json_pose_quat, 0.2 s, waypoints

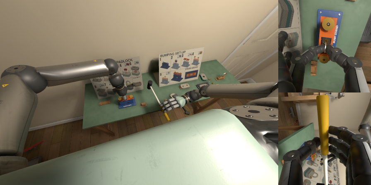R 288 -236 1032, -11 99 -9, -4 9 100, 12, tips 0 -16 145, 23 15 146, 0 14 146, -23 13 146. L 483 -15 982, 8 -9 -99, -100 1 -8, 0, tips 0 9 144, 23 -77 145, 0 -5 145, -23 -78 145. Base. Head -16 58. Camera 120 -22 1599, 50 -15 -85, -28 -96 0
{"right": {"position": [0.288, -0.236, 1.032], "rotation": [0.025, 0.052, -0.737, -0.674], "gripper": 0.012, "thumb": [0.000, -0.016, 0.145], "index": [0.023, 0.015, 0.146], "middle": [0.000, 0.014, 0.146], "ring": [-0.023, 0.013, 0.146]}, "left": {"position": [0.483, -0.015, 0.982], "rotation": [0.004, 0.701, -0.711, 0.060], "gripper": 0.000, "thumb": [0.000, 0.009, 0.144], "index": [0.023, -0.077, 0.145], "middle": [0.000, -0.005, 0.145], "ring": [-0.023, -0.078, 0.145]}, "base": [0.000, 0.000, 0.000], "head": [-0.286, 1.021]}

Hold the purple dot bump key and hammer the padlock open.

{"right": {"position": [0.289, -0.236, 1.032], "rotation": [0.024, 0.053, -0.737, -0.674], "gripper": 0.000, "thumb": [0.000, 0.005, 0.134], "index": [0.023, 0.002, 0.142], "middle": [0.000, 0.000, 0.140], "ring": [-0.023, 0.004, 0.143]}, "left": {"position": [0.483, -0.015, 0.981], "thumb": [0.000, 0.001, 0.140], "index": [0.023, -0.077, 0.146], "middle": [0.000, 0.008, 0.139], "ring": [-0.023, -0.077, 0.145]}, "head": [-0.284, 1.019]}
